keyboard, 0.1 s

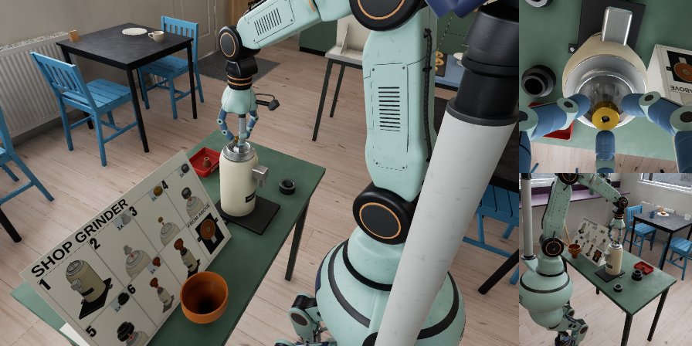R -28 466 706, 1 100 -1, -74 0 -67, 32, tips 0 -24 147, 21 12 147, -21 12 146. Base. Camera 742, 4 64 77, 100 -6 0

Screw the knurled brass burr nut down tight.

> q11
